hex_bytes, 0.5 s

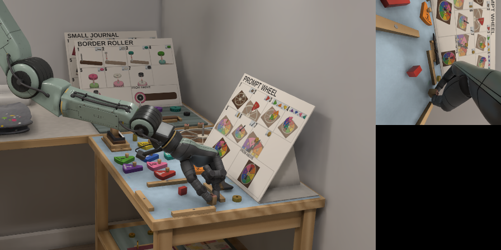R 89 659 1543, 42 77 -49, 76 0 64, 2, tips 19 39 148, 22 69 150, 8 53 87, -13 49 77. Base. Camera 690, 1 29 96, 100 -4 0

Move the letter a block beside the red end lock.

8787195699C67F9A1EFFF8048317EE8097DA7F68018037C28008077D0800800800
